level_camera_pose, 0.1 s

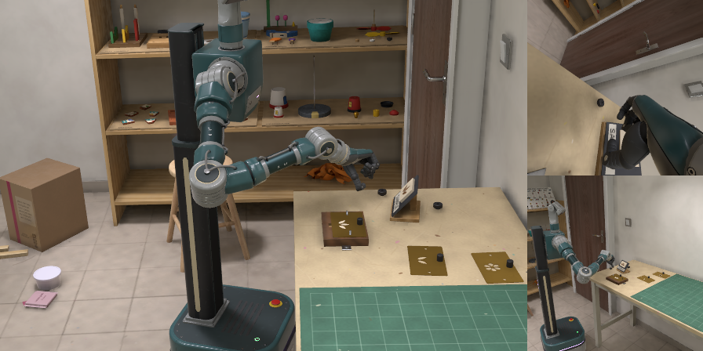R 267 887 1948, 51 85 -14, 49 -15 86, 24, tips 16 20 106, 16 74 108, 6 43 74, -10 40 66, -21 39 60. Base. Camera 960, -1 40 92, 100 4 0
R567722737551585486549485586024t500500500i500500500m500500500r500500500l500500500 B500500500

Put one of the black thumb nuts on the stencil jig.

Rm500500499 B506522483
